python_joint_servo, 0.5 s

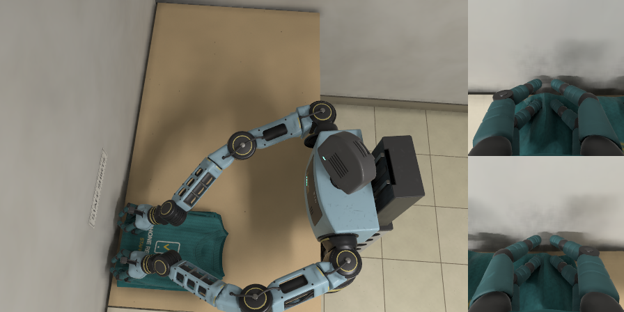R joints 89 -10 -110 37 -128 53 -12, 743 9 76, 80 -11 -59, -13 -99 0, 12, tips 19 -14 131, 19 14 131, -19 14 131, -19 -14 131. L joints 94 26 -112 64 -124 31 -31, 762 165 76, 80 -11 -59, -13 -99 0, 12, tips 19 15 131, 19 -14 131, -19 -14 131, -19 15 131. Torso joints 593. Base. Camera 420 448 1651, -4 -38 -92, -100 7 1
right.servo_j([1.554, -0.181, -1.926, 0.639, -2.241, 0.920, -0.211])
right.gripper.move(0.012)
right.move_thumb(0.019, -0.014, 0.131)
right.move_index(0.019, 0.014, 0.131)
right.move_middle(-0.019, 0.014, 0.131)
right.move_ring(-0.019, -0.014, 0.131)
left.servo_j([1.641, 0.461, -1.955, 1.120, -2.161, 0.548, -0.548])
left.gripper.move(0.012)
left.move_thumb(0.019, 0.015, 0.131)
left.move_index(0.019, -0.014, 0.131)
left.move_middle(-0.019, -0.014, 0.131)
left.move_ring(-0.019, 0.015, 0.131)
torso.move(0.593)
base.move(0.000, 0.000, 0.000)

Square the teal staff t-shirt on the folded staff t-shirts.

right.servo_j([1.562, -0.155, -1.929, 0.677, -2.246, 0.925, -0.199])
right.gripper.move(0.029)
right.move_thumb(0.019, -0.023, 0.131)
right.move_index(0.019, 0.023, 0.131)
right.move_middle(-0.019, 0.026, 0.131)
right.move_ring(-0.019, -0.029, 0.131)
left.servo_j([1.641, 0.467, -1.956, 1.117, -2.154, 0.541, -0.560])
left.gripper.move(0.029)
left.move_thumb(0.019, 0.023, 0.131)
left.move_index(0.019, -0.023, 0.131)
left.move_middle(-0.019, -0.029, 0.131)
left.move_ring(-0.019, 0.029, 0.131)
